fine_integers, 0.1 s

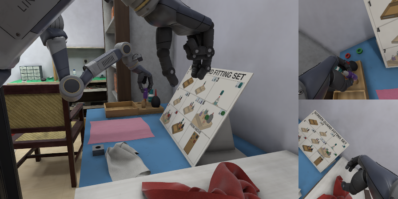R 417 -400 274, 20 4 -98, 96 18 20, 40, tips 15 19 124, 24 74 125, 6 74 125, -10 40 66, -21 39 59. L 507 228 132, 1 0 -100, -94 -34 -1, 17, tips 15 -32 124, 23 -64 125, 6 -63 125, -10 -42 56, -22 -42 51. Base. Camera 250 -722 310, 28 93 -23, 96 -28 0
41725,-39974,27407,19254,23073,2378,3980,1501,1914,12415,2368,7399,12524,649,7389,12531,-962,4048,6630,-2089,3884,5929,50748,22810,13188,-25681,18051,-89,1664,1513,-3186,12378,2327,-6438,12506,595,-6262,12483,-1004,-4172,5630,-2187,-4182,5116,0,0,0

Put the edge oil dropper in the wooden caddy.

41772,-39989,27400,19255,23072,2374,3996,1515,1947,12424,2374,7343,12531,648,7409,12537,-967,4010,6612,-2068,3881,5931,49296,28282,13914,-25716,18059,-23,191,1535,-4397,12064,2255,-5865,12350,565,-5734,12280,-1061,-4271,5595,-2141,-4130,5149,7,-2,0
